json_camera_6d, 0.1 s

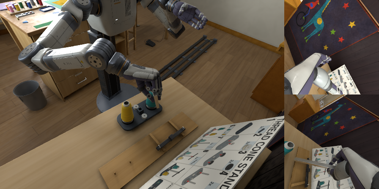R 45 10 524, 36 87 33, 93 -34 -12, 0, tips 15 36 124, 16 56 125, 7 45 63, -10 43 56, -22 42 51. L 219 -336 675, -4 74 -67, -97 -19 -15, 96, tips 15 12 123, 21 -106 124, 4 -106 125, -13 -107 122, -28 -104 102. Base. Camera 601, 2 -69 -73
{"right": {"position": [0.045, 0.010, 0.524], "rotation": [-0.005, -0.354, 0.935, 0.934, -0.336, -0.122], "gripper": 0.000, "thumb": [0.015, 0.036, 0.124], "index": [0.016, 0.056, 0.125], "middle": [0.007, 0.045, 0.063], "ring": [-0.010, 0.043, 0.056], "little": [-0.022, 0.042, 0.051]}, "left": {"position": [0.219, -0.336, 0.675], "rotation": [0.243, -0.646, -0.724, -0.969, -0.194, -0.152], "gripper": 0.096, "thumb": [0.015, 0.012, 0.123], "index": [0.021, -0.106, 0.124], "middle": [0.004, -0.106, 0.125], "ring": [-0.013, -0.107, 0.122], "little": [-0.028, -0.104, 0.102]}, "base": [0.000, 0.000, 0.000]}

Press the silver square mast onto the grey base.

{"right": {"position": [0.033, -0.006, 0.536], "rotation": [-0.111, -0.209, 0.972, 0.916, -0.400, 0.018], "gripper": 0.001, "thumb": [0.019, 0.066, 0.110], "index": [0.022, 0.027, 0.110], "middle": [0.007, 0.045, 0.063], "ring": [-0.010, 0.043, 0.056], "little": [-0.022, 0.042, 0.050]}, "left": {"position": [0.219, -0.336, 0.675], "rotation": [0.243, -0.646, -0.724, -0.969, -0.194, -0.152], "gripper": 0.096, "thumb": [0.015, 0.012, 0.123], "index": [0.021, -0.106, 0.124], "middle": [0.004, -0.106, 0.125], "ring": [-0.013, -0.107, 0.122], "little": [-0.028, -0.104, 0.102]}, "base": [0.000, 0.000, 0.000]}
